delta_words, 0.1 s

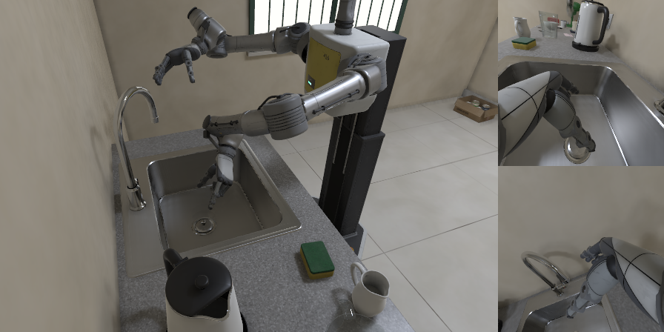R -249 421 1049, -7 55 -84, -99 4 11, 104, tips 9 -10 133, 25 112 135, 7 113 135, -11 113 131. L -145 733 811, -61 73 -30, -45 0 89, 73, tips 9 10 133, 16 -112 134, 7 -47 80, -11 -44 71. Camera 1641, 0 60 80, 100 -1 0

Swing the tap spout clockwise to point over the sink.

R left 12 down 18 near 27 tipaway 3 ccw 1 tipleft 1t500500500 L right 16 up 49 near 20 cw 7 open 1t500500500i500500500m500500500r500500499
